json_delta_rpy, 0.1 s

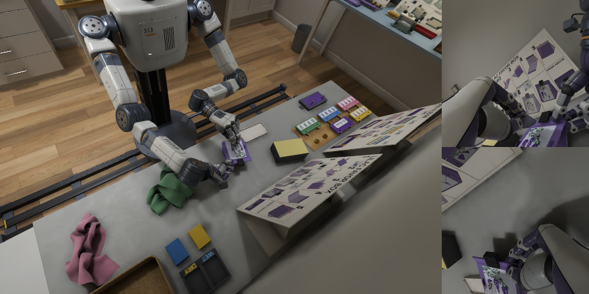R 677 11 48, -31 94 -17, 32 -7 -95, 0, tips 15 38 124, 23 52 125, 6 52 125, -10 43 56, -22 42 51. L 629 53 106, 71 20 -67, -66 -15 -74, 0, tips 15 -40 124, 24 -51 126, 7 -51 125, -10 -42 56, -22 -42 51. Base. Camera 964 -326 802, -41 38 -83, 55 83 11

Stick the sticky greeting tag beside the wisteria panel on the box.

{"right": {"position": {"x": -0.7, "y": 0.9, "z": 0.1}, "rotation": {"roll": 0.0, "pitch": 0.0, "yaw": 0.6}}, "left": {"position": {"x": -1.6, "y": 0.1, "z": 0.1}, "rotation": {"roll": 0.1, "pitch": 0.2, "yaw": 0.7}}}
